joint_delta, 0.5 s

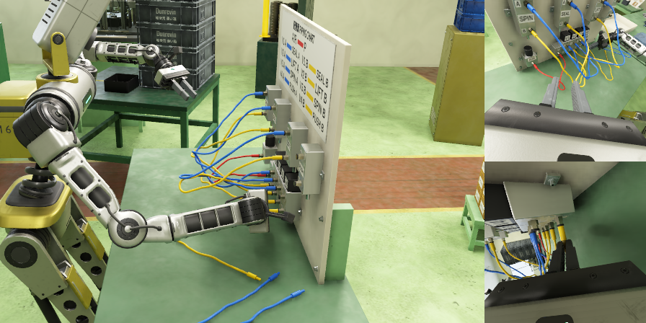R joints 38 20 -24 65 -95 66 11, 586 -96 72, 30 83 -47, 2 -50 -87, 5. L joints 76 110 -75 122 -43 43 -52, 379 339 281, 61 -60 -52, -71 -71 -1, 25. Torso joints 412. Base. Camera 383 -1331 758, 10 91 -39, 99 -10 3

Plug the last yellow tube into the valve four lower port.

R488504505522494501510495 L500501500500500500500500 B500500500
